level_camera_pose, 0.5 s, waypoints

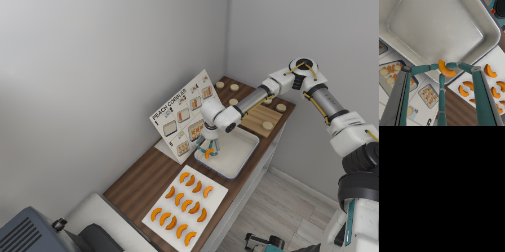R 27 911 595, -6 100 4, -40 1 -92, 24, tips 0 -16 199, 18 10 200, -16 10 199. Base. Camera 989, -6 77 64, 100 7 0
R507728399494600504460501408024t500500500i500500500m500500500 B500500500

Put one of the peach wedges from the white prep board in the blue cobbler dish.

R506733403493600505460502408010t500502499i494498498m504499499 B500501500
